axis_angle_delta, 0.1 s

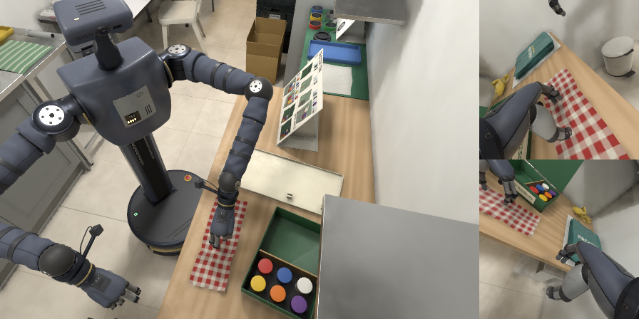R 526 -343 134, 1 0 -100, 91 42 1, 60, tips 15 9 124, 23 84 125, 6 84 126, -10 40 66, -21 39 60. L 553 -15 54, 0 -1 -100, -55 83 -1, 60, tips 15 -9 124, 24 -84 126, 6 -84 125, -10 -40 66, -21 -39 59. Base. Camera 874 -206 1002, -44 40 -81, 67 74 0

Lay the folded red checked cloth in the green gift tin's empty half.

right position: 0.0 0.0 0.0; gripper: 6.0; thumb: 0.0 0.0 0.0; index: 0.0 0.0 0.0; middle: 0.0 0.1 0.0; ring: 0.0 0.0 0.0; little: 0.0 0.0 0.0
left position: 0.0 0.0 -0.7; rotation: 0.02 0.02 1.00 0.5; gripper: 7.2; thumb: 0.0 0.7 0.0; index: 0.0 -0.8 -0.1; middle: 0.0 -0.7 0.0; ring: 0.0 0.0 -0.1; little: 0.1 0.0 0.0
base: 0.0 0.0 0.0
